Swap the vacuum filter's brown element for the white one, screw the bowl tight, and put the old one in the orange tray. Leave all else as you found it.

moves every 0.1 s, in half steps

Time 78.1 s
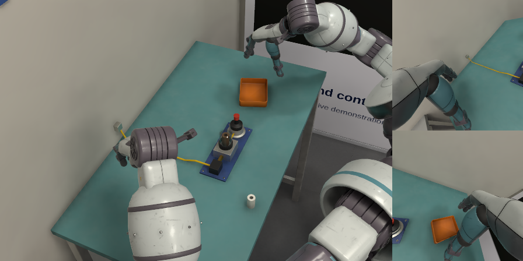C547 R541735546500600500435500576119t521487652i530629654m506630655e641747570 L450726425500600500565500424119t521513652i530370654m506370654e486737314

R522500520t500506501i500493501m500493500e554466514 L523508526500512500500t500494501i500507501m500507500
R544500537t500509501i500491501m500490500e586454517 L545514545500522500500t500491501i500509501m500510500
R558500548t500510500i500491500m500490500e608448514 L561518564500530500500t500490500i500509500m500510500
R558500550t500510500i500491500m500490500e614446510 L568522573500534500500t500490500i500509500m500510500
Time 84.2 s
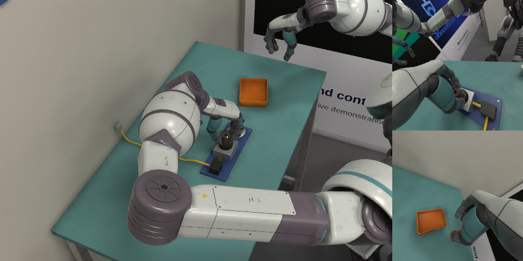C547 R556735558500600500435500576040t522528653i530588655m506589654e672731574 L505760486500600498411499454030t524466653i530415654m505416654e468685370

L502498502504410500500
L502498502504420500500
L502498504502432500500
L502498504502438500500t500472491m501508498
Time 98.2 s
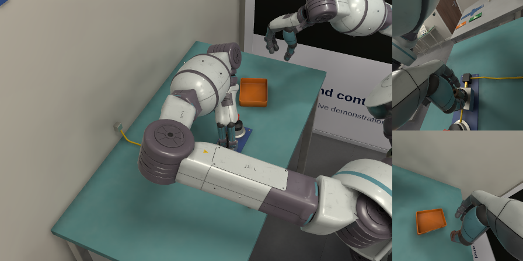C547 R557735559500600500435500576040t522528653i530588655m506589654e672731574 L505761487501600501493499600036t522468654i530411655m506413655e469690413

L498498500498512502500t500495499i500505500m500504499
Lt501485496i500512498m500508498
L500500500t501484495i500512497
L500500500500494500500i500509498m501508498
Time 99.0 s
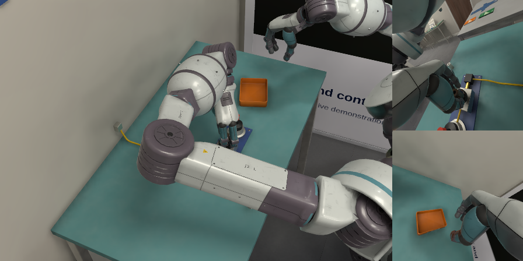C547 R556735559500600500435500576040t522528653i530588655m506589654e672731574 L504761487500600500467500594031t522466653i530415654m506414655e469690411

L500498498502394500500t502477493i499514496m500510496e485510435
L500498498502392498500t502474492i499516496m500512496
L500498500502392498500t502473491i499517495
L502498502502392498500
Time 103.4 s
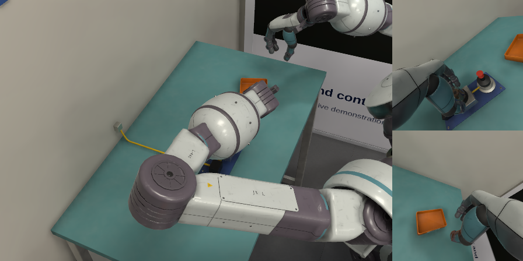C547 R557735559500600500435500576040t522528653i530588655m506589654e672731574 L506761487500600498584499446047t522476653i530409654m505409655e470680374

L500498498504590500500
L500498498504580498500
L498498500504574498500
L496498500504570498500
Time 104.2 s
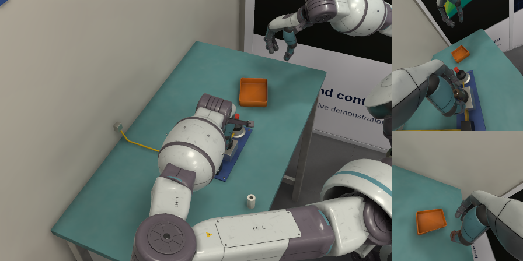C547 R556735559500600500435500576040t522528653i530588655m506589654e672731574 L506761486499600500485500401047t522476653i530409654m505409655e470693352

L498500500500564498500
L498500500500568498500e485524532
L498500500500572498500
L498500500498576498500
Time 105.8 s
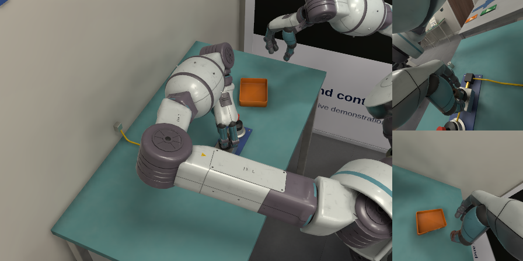C547 R556735559500600500435500576040t522528653i530588655m506589654e672731574 L504761487501600501480499598039t522472653i530413654m505413655e468691412

L500498500498542502500t499497500
Lt499497500i500498500m501499500
Lt500497500
Lt500497500m500499500
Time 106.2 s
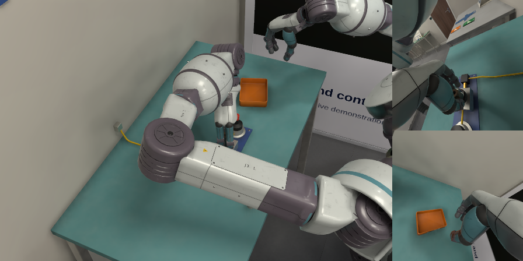C547 R556735559500600500435500576040t522528653i530588655m506589654e672731574 L504761487500600500498500600037t521469653i530411654m506412655e469690414

Lt500499500i500501500m500501500
Lt501488498i500508499m500505499
L500500500500496500500t502477494i499515497m500509498
L500500500500480500500t503472491i499517495m500510497
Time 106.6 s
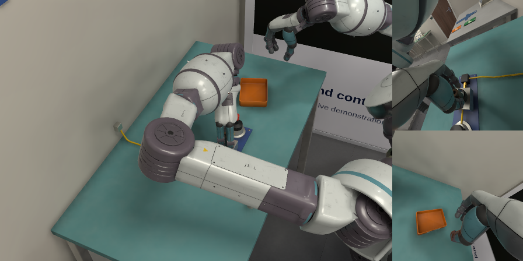C547 R556735559500600500435500576040t522528653i530588655m506589654e672731574 L504761487500600500496500600031t522466653i530415654m506413654e469690414

L500500498500462500500
L500500498500436500500t502477493i500514496m501510497
L500500498500410500500t501480494i500512497
L500498498502396500500
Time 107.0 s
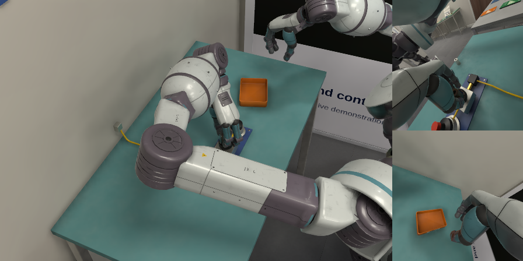C547 R556735559500600500435500576040t522528653i530588655m506589654e672731574 L504761487499600500445500584031t522465653i530415654m506413654e468690409

L502498498502394498500t501477493i499514496
L502498500502394498500t502474492i499516496m500512497
L502498500502392498500t502472491i499517496e487516401
L502498502502392498500
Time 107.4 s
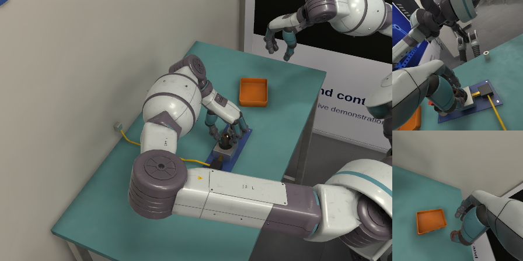C547 R556735558500600500435500576040t522528653i530588655m506589654e672730574 L505761486499600499402499520031t523465653i530415654m506413655e465691391

L502498502502392498500i499518495
L502498502504394500500
L500498504504394500500
L500498504504402500500
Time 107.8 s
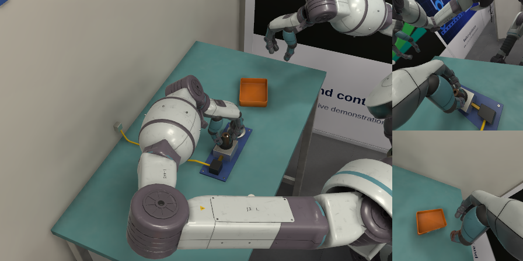C547 R557735558500600500435500576040t522528653i530588655m506589654e672730574 L505761485500600498417499445030t524465653i530415654m506414654e467691368

L498498504504414502500t499472491
L499498506504422502500
L499498506504430502500e519478454
L498498504502436502500
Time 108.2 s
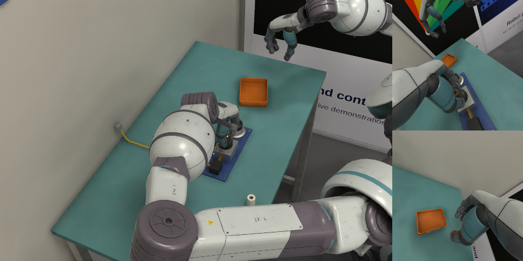C547 R557735558500600500435500576040t522528653i530588655m506589654e672730574 L506761486500600499459499409030t524466653i530416654m506415654e471687355

L496498504502440502500
L496498504502442502500t498472490
L496498504502442502500e516462498
L496498504500442502500e511468511
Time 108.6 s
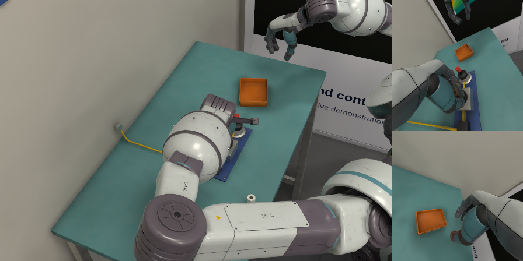C547 R557735559500600500435500576040t522528653i530588655m506589654e672730574 L506761486501600500501500400031t523466653i530416654m506415655e474679353

L496498504500440502500e498496514
L494498503500434504500e484522524
L494498503500428504500e476532541
L494498503500422504500e474528561
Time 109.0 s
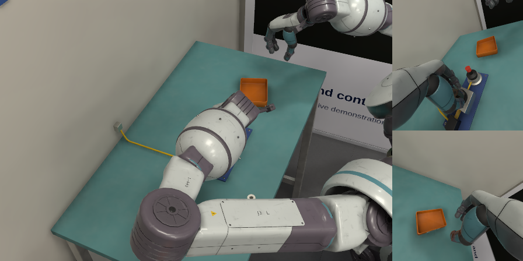C547 R557735559500600500435500576040t522528653i530588655m506589654e672730574 L506760487501600500543500410031t522466653i530416654m506415655e472681358

L494498503498414502500e481502587
L494498503498406502500
L494498501496400504500e510440632
L494498501496396504500
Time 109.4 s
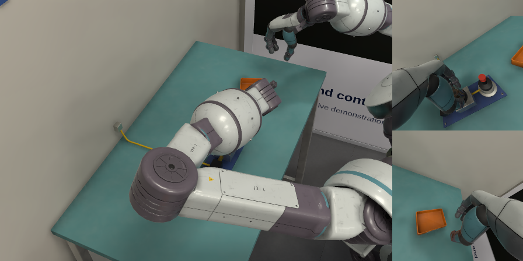C547 R557735559500600500435500576040t522528653i530588655m506589654e672730574 L506760487502600501594499466031t522467653i530417654m506415654e470677379

L494498499496394502500
L494498499496396502500e525468622
L496500498494412503500
L498500500494434503500
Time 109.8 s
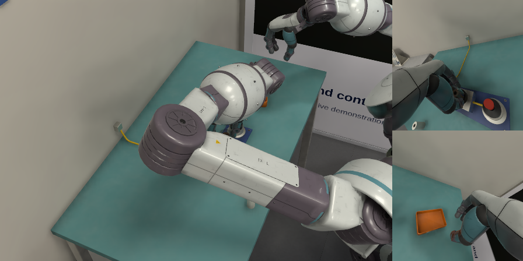C547 R556735559500600500435500576040t522528653i530588655m506589654e672730574 L505760487501600502596498529031t521466653i530417654m505414655e475669402

L498500498496462502500
hold
hold
Li500515496m501511496
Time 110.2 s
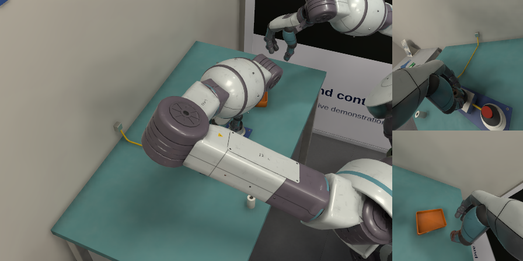C547 R557735559500600500435500576040t522528653i530588655m506589654e672730574 L505760487500600501589499545031t520466653i530417654m505414655e476668407

hold
L500494498
L500488498e500500498
L498474498e503494494
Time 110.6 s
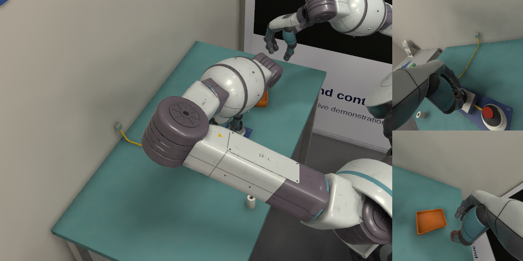C547 R556735559500600500435500576040t522528653i530588655m506589654e672730574 L505758487500600501590500544031t519466652i531416654m506413655e476668407

L500460500e507486489
L500444500e510478485
L500440500e510478485
L500450500
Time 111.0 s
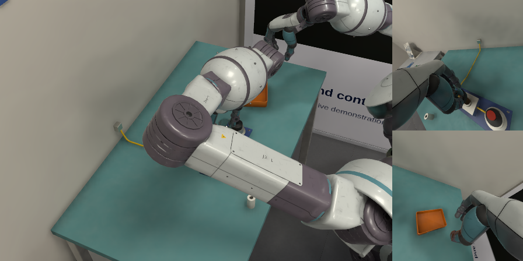C547 R556735559500600500435500576040t522528653i530588655m506589654e672730574 L505747487500600501590500544031t519466652i531416654m506413655e478664403

L500468500
L500484500t504472491m501513495
hold
hold
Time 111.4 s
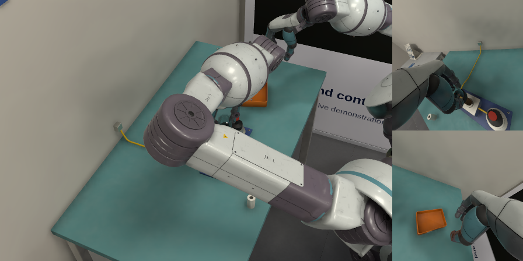C547 R556735559500600500435500576040t522528653i530588655m506589654e672731574 L505744487500600500590500544031t520466652i531416654m506413655e479662402

L493500491498504500500
R498500498 L486500479500512500500
R491502487 L474500461500522500500
R481504470 L464498444500530500500
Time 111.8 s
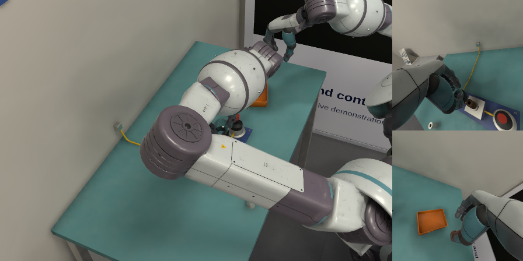C547 R555736557500600500435500576040t522528653i530588655m506589654e671731574 L501744481500600500594500533031t520466652i531416654m506413655e477663395

R464506446e448494504 L457498434500536500500e487518381
R448510427e436468503 L454500433502538500500e494524368
R441512416e430446502 L454498433502538500500e493542362
R438512412e421448498 L454498431500538500500t505472491i498515495e493566360
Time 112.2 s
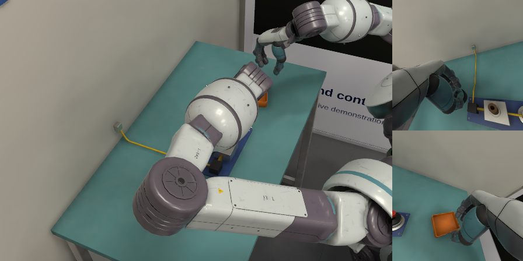C547 R544738542500600500435500576040t522528653i530588655m506589654e659725574 L492743467500600500600500506031t520466652i531416654m506413655e475670368

R438512410e415446493 L454498431500538500500
R438514410e417446491 L454500433500538500500
R438512410e414436483 L454498433502538502500
R438514410e407448478 L454498433502538502500
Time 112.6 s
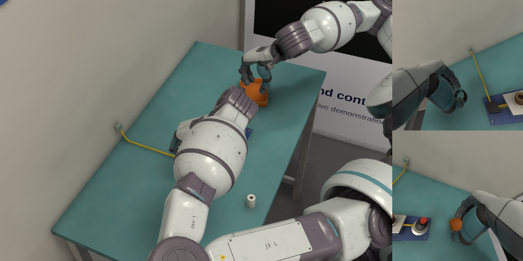C547 R531741523500600500435500576040t522528653i530588655m506589654e640713572 L482743452500600500597500477031t522466653i530416654m506414654e476689338

R438512410e407454474 L454498433500538500500
R438514410e404454466 L454500433500538500500
R438512412e403464462 L453498435502538500500
R440514412e403478458 L454500433500536500500
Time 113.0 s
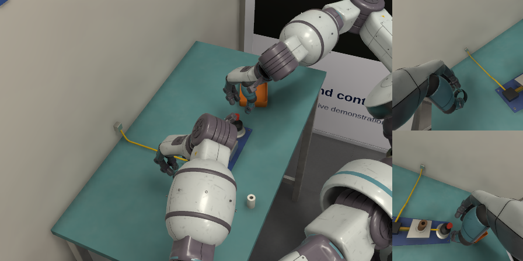C547 R518744503501600500435500576041t522528653i530588655m506589654e619703565 L472743438500600500587500451031t522466653i530416654m506414654e484716315

R440514414 L457500434500536500500
R445514419 L459498440500534500500
R457516438 L469498455500526500500
R471516459 L479498470500518500500
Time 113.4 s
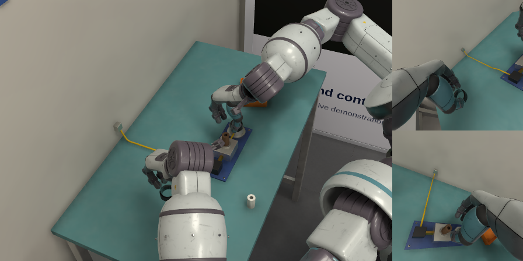C547 R507747488501600500435500576041t522528653i530588655m506589654e600703556 L464743426500600500574500433031t522466653i530416654m506414654e493737306

R486514481e490460485 L491498487e510518495
R495510494 Le504504496
Lt502475492i500514496m500511496
R502502502 Lt501481495i500510498m500509497
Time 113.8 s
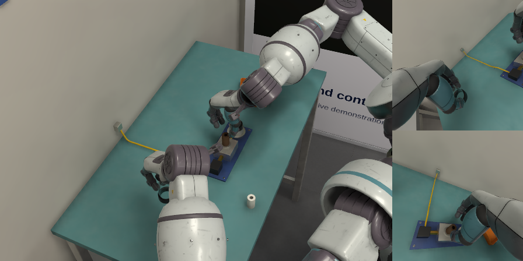C547 R506749486500600500435500576040t522528653i530588655m506589654e598698553 L463743425500600500573500431031t522466653i530416654m506414654e494739304

hold
hold
hold
R500508500
R500516500
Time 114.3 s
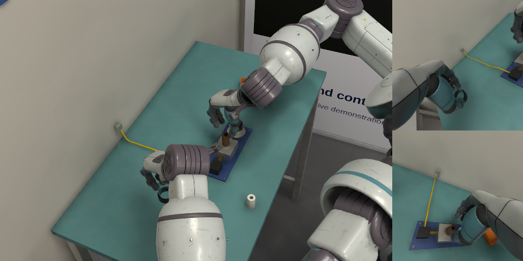C547 R506750486500600500435500576040t522528653i530588655m506589654e598698554 L463743425500600500573500431031t522466653i530416654m506414654e494739305

R500530500
R500538500
R500540500
R500534500t500501500i500499500m500498500e498516502
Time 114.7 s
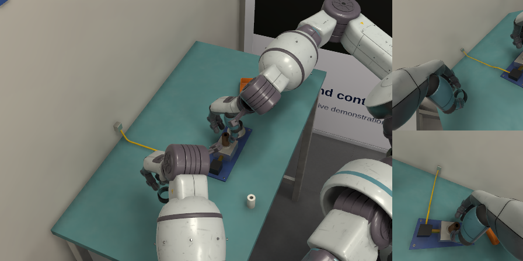C547 R506757487500600500435500576040t522528653i530588655m506589654e598703554 L463743425500600500573500431031t522466653i530416654m506414654e494739305

R500524498t500505500i500495500m500495500e498506500 L500500500
R500512500t500508500i500492500m500492500
R500504500t500510500i500490500m500490500
Rt500511500i500490500m500490500
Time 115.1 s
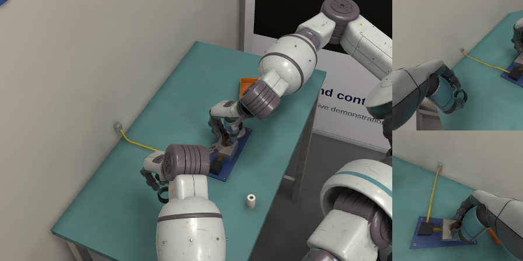C547 R506760486500600500435500576025t522535653i530580655m506580655e597704554 L463743425500600500573500431031t522466653i530416654m506414654e494739305

Rt500502499i500498499m500499499
Rt500504498i500498499m500500499
Rt501508497i500496498m500500499
Rt501509498i500495499
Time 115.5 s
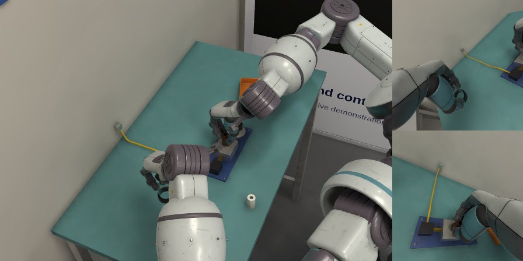C547 R506760486500600500435500576016t522539652i530576654m506577654e597704554 L463743425500600500573500431031t522466653i530416654m506414654e494739305

Ri500495499m500498500
Rt500509498m500498500
Ri500494499m500497500
Rt500509498i500494498m500497499
Rt501510498
hold
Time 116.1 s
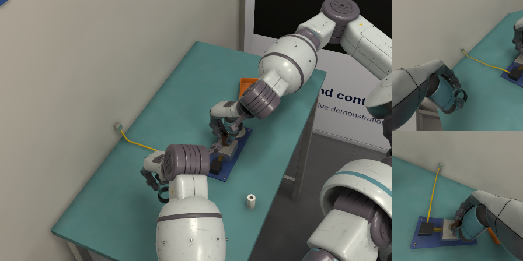C547 R506760486500600500435500576015t522540653i530575654m506575654e597704554 L463743425500600500573500431031t522466653i530416654m506414654e494739305

Rt501511497
R500498502 Lt500480495
R500494502
R500486502
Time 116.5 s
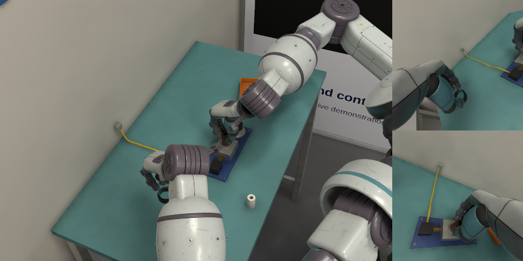C547 R506759486500600500435500576015t522540653i530575654m506575654e597704554 L463743425500600500573500431031t521466653i530416654m506414654e494739305

R498472502
R500460500
R500454500
R500454500e506470495
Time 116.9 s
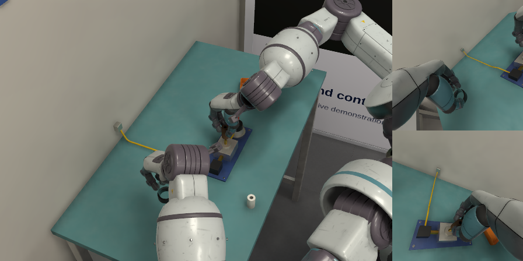C547 R506751487500600500435500576015t522541653i530575654m506576654e598700554 L463743425500600500573500431031t521466653i530416654m506414654e494739305

R500466500 Lt501478494i499511497
R500480498
R498492500 Li499512497m501510497
Li500512497
